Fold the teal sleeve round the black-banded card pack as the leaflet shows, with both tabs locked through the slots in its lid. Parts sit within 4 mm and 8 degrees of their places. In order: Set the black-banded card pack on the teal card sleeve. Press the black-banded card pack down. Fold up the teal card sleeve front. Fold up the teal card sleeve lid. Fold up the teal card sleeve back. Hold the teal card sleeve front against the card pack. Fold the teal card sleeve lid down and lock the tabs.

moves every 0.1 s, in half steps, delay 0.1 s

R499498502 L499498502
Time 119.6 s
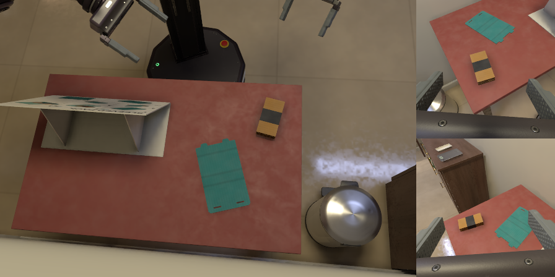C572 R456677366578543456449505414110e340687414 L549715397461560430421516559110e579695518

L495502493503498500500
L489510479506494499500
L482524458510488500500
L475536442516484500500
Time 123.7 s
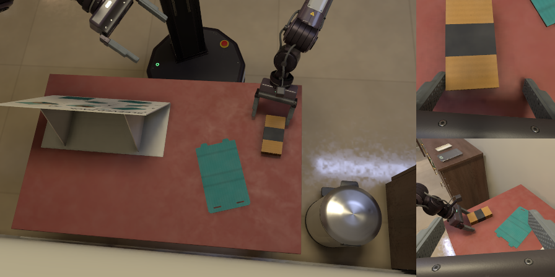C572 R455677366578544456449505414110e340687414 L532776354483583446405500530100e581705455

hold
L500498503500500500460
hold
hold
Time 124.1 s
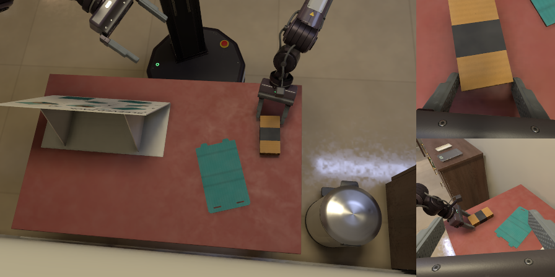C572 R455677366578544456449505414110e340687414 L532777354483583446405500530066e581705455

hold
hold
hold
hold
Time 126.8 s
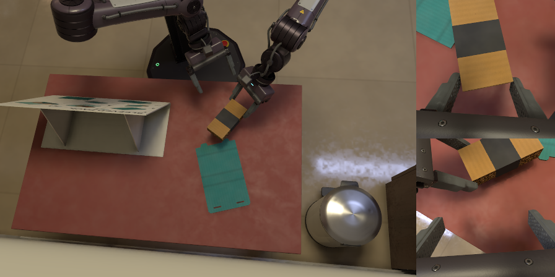C572 R491762379527584453412501452110e416673380 L504766361452582470448500585065e575699445

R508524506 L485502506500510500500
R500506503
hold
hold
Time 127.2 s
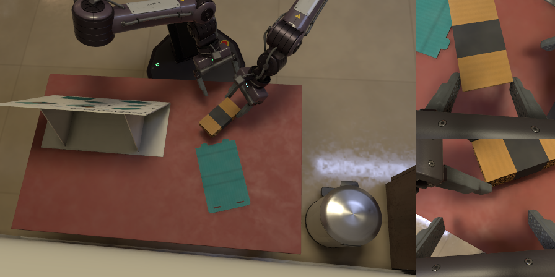C572 R493766380524585453412499453110e419675380 L502767362450583474454500589065e575699443

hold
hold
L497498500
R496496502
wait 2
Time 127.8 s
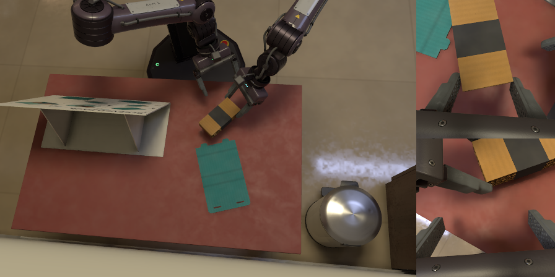C572 R493766380525585453412500453110e419675380 L501767362450583474453500588065e575699443

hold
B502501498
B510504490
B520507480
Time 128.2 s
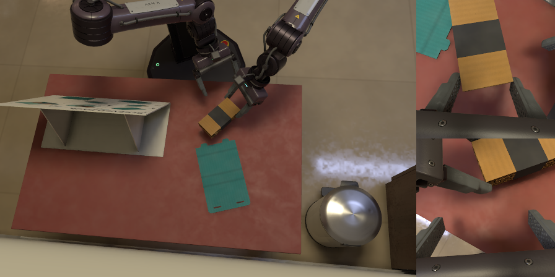C572 R493766379524585452411500454110e419675379 L501766360450583474454500589065e575699441

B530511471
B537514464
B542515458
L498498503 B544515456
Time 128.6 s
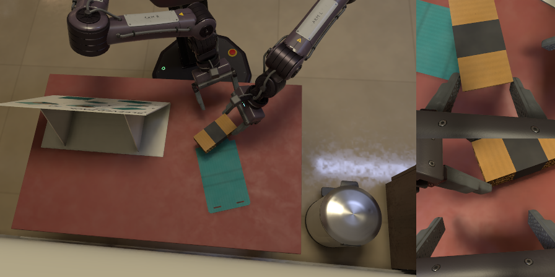C572 R491766361519585451407500464110e417675370 L498767342447583480464500593065e579699414

B543515457
B539514460
B533512466
B525509474
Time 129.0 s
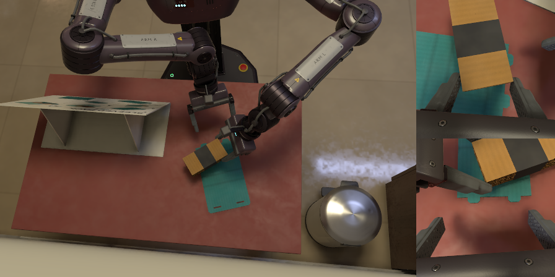C572 R487766342513585449403500476110e414675360 L490767323445583487476500597065e581699385

B516506484
hold
hold
L500498504 B500500500
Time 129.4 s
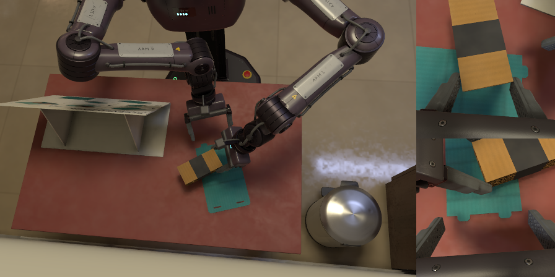C572 R485766338511585448402500478110e414675358 L488767319445583488479500598065e581699378

L511504505500506500500
L527512503502514501500
L544516508502522501500
L557516515503528499500
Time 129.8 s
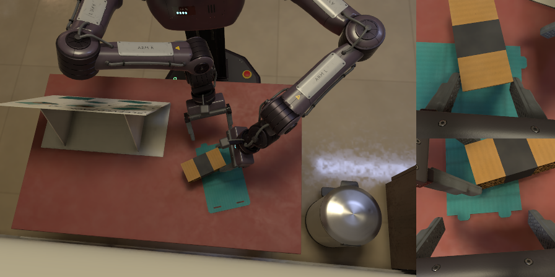C572 R485766338511585448402500478110e414675358 L494769319444582494489499599065e583699379

L553516518503528499500
L540518513503522499500
L523522507503512499500
L507520503500504500516
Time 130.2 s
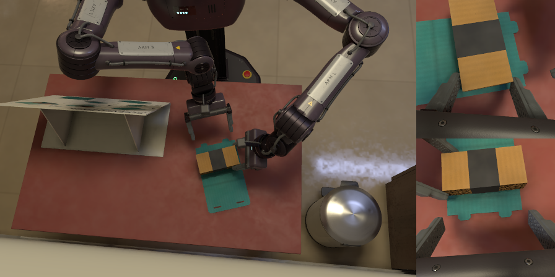C572 R485766338511585448402500478110e414675358 L504773322444583505505497600065e583698380

R497502501506500500500 L500514504
R499506502514500504500 L498500504
R501512503522500505500 L497480501
R501516503528500505500 L498464499
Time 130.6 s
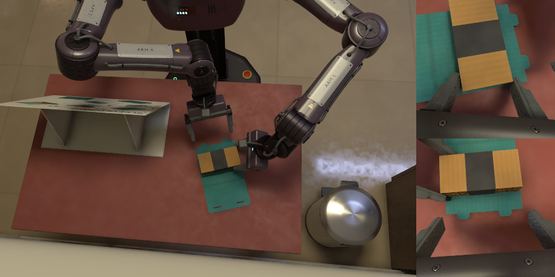C572 R485768338509590457402500478110e413676358 L504774322444583505505498600080e584698380

R499518502532500507500 L494464498502498501500
R500518500532500507500 L489470491501496503500
R502518501534500508500 L477482477501488509500
R501516503534500508500e525504497 L467494465500482515500
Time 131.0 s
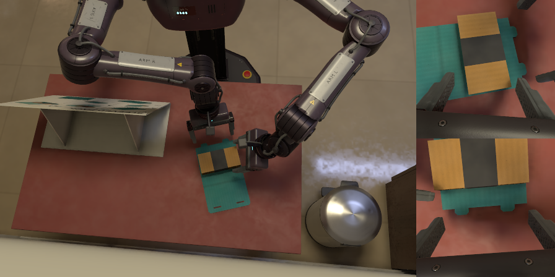C572 R486772338504598480402499478110e414680357 L501768319441581502500497600081e583697380

R501516503531500504500e528492501 L462500456501478518500
R501514503526500505500 L462502456501478518500
R497518501520500504500 L471508466501482513500
R497524501514500504500 L482512482501490509500
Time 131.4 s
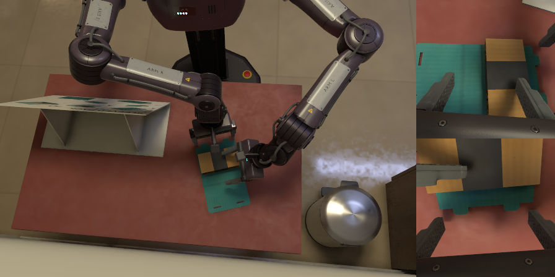C572 R486776338500600500402500478110e420680356 L494769310432573494486495599081e581703378

R497520501 L492518494
R499514502 L498520499
L499516502498498499500
hold
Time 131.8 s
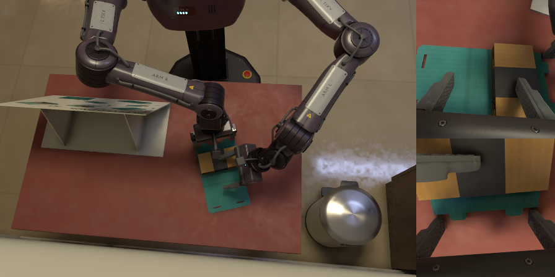C572 R486779338499600503402500478110e421682356 L493771308430571493484494599081e580705378

hold
R498500499501500498478
hold
hold
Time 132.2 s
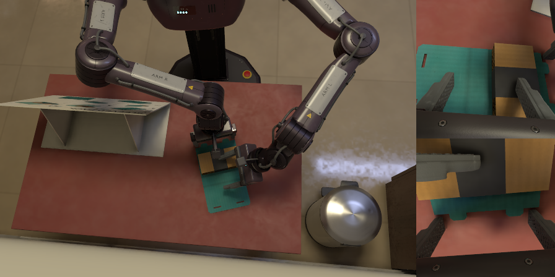C572 R486779338500600503402500478105e421682356 L493771308430571493484494598081e580705378

hold
R499500502500500500500
hold
R499500502500500500494
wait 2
R499494502
R500488500
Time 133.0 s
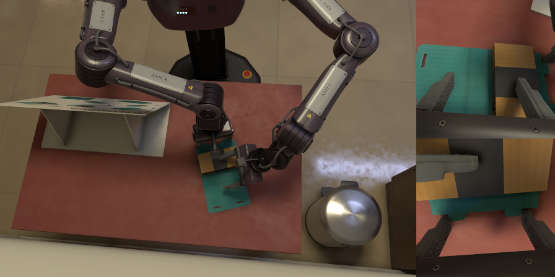C572 R486779338499600503402500478093e421682356 L493771308430571493484493598081e580705378

R500482500
R499480497498502499500
R500478494496502498500
R502476490492500499500 L498514504
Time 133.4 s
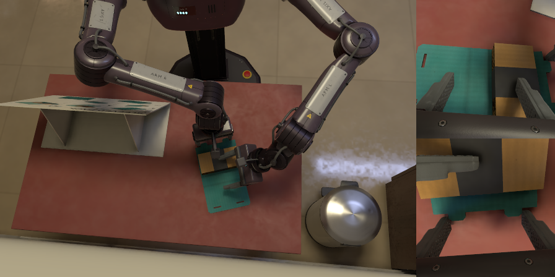C572 R486777337499600503402500478093e420680356 L493771308430571493484493598081e580705378

R502478486488500497500
R502480484484500496500
R504482480483500495500
R504484480480500496500
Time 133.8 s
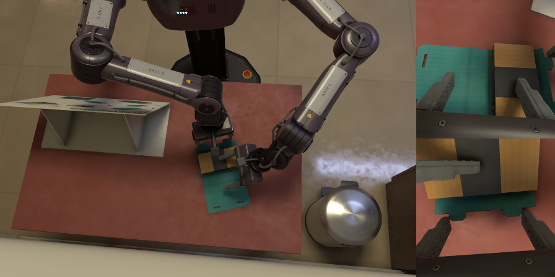C572 R487773335501600495402500478093e419678357 L493771308430571493484494598081e580705378

R503488477480500496500
R503492477481500494500
R505498478481500494500
R503504482483500495500
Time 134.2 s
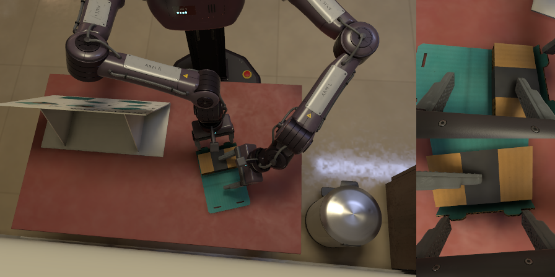C572 R487771331504598482402500478093e417677357 L493771308430571492484494598080e580705378

R502510486488500497500
R502516490493500497500 L498512506499500497530
R500516494496500498500 L498500506
L498488504499502497500
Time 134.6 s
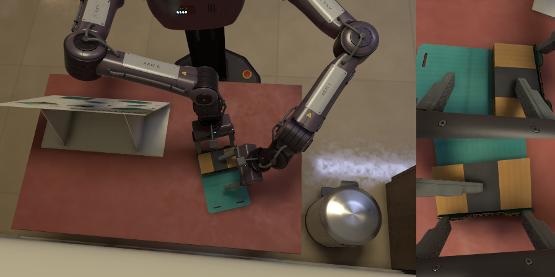C572 R488772329506596474402500479093e417677357 L493771308430571492483494598080e580705378

L506482496499504502500
L516482487501504507500
L534494475506504516500
L545500465510506524500
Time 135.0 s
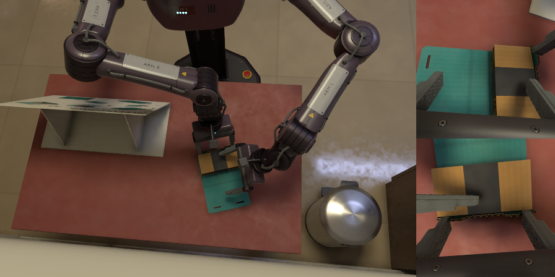C572 R488772329506596474402500479093e417677357 L496768306427568495486492599110e580704377

L551502461509508525500
L551502461509508525500
L541500469506506522500
L527498481503504514500
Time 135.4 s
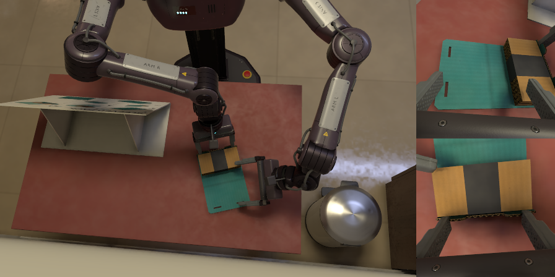C572 R488772329506596474402500479093e417677357 L507769298415553504494483598110e571705371

L515496491501502507500
hold
L497500501
hold
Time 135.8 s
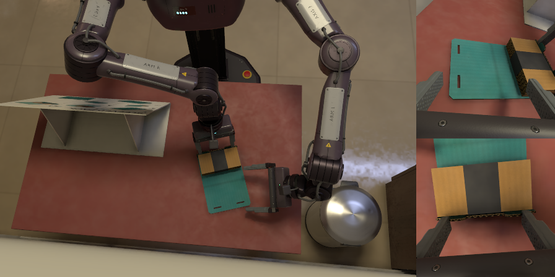C572 R488772329506596474402500479093e417677357 L510768296413549505496482598110e568705369

L497502503
L499512502
L499522502
L498526504
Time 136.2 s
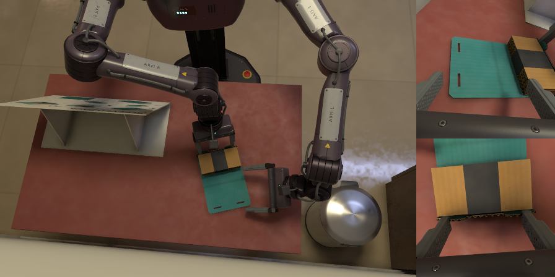C572 R488772329506596474402500479093e417677357 L510771296413549506496482598110e567706369

L498524506501500498500
L497516507
L497506507
L498502510
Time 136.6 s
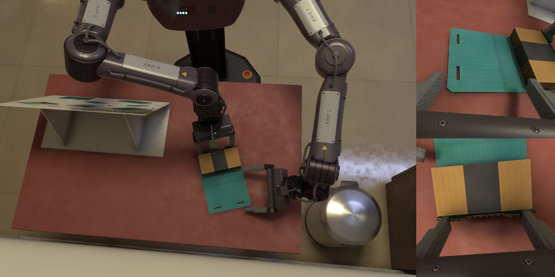C572 R488772329506596474402500479093e417677357 L510775296413549506496482598110e567708369

L497502512
L497502512
L495500511
L496494509
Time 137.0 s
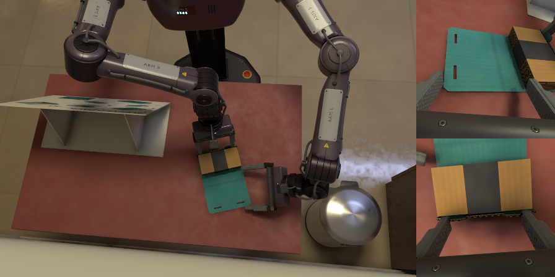C572 R488772329506596474402500479093e417677357 L510775297413550505496483598110e569708370

L496488509
L494478508
L494472510
L492466514
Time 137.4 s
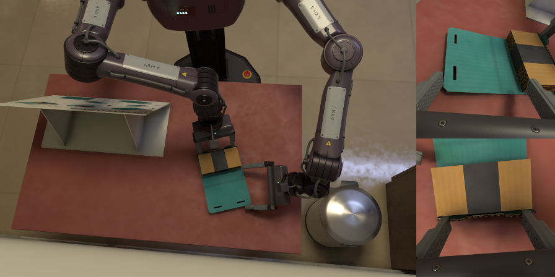C572 R488772329506596474402500478093e417677357 L510771298413550505495483598110e572706371

L493462517
L492460520
L491460527
L489460530
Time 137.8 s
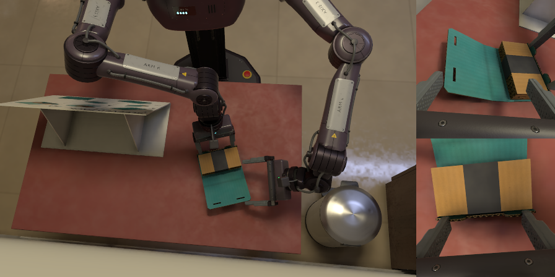C572 R488772329506596474402500478093e417677357 L510762301413550504495483598110e577703375

L491466533
L491476537499506502500
L491492542497510501500
L493514549497510501500
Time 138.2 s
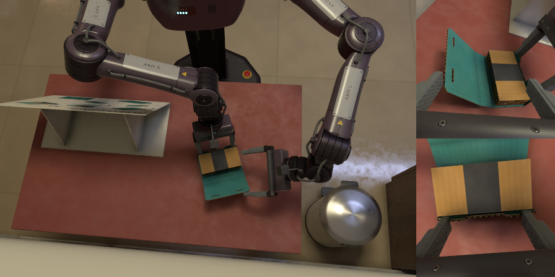C572 R488772329506596474402500478093e417677357 L509757307413550505498486599110e583702380

L494532552496508500500
L494542545494508500500
L496548542492506499500
L494548534491502501500
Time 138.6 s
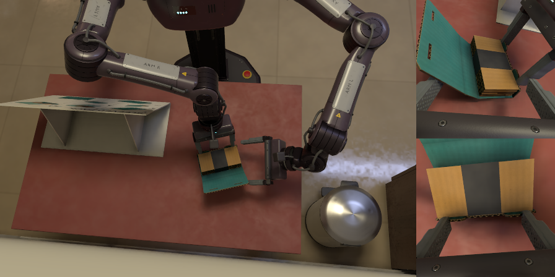C572 R488772329506596474402500478093e417677357 L508766317414550507503491600110e588706385

L494546530491496501500
L488544523492484499500
L482538516492474499500
L483526510494472500500
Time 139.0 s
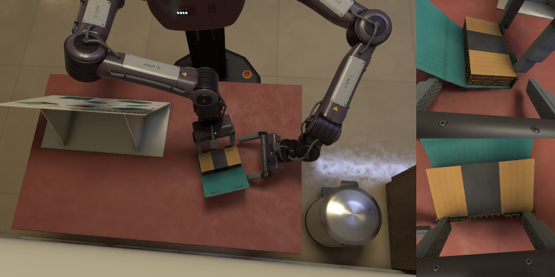C572 R488772329506596474402500478093e417677357 L506775321414551493491498600110e593712394

L484518508496474500460
L489510506498484499460
L492504508500496500460
L494502508502502501462
